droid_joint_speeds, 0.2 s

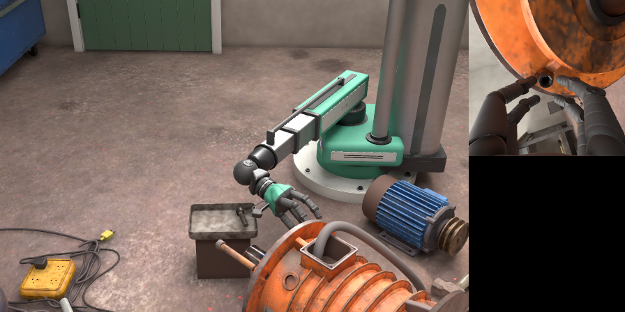R joints -59 102 102 79 -78 104, 227 751 295, -72 67 -19, 0 -27 -96, 29, tips 19 -23 145, 18 23 146, -18 19 146, -18 -20 146. Torso joints 12. Camera 349 1907 1184, 6 -86 -51, -100 -6 -1

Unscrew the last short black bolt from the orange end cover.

[0.00, 0.000, 0.000, 0.00, 0.00, 0.00, 0.71, -0.002, -0.014, 0.007, 0.000, 0.000, 0.000, 0.000, 0.008, 0.004, 0.000, -0.007, -0.001, 0.000]
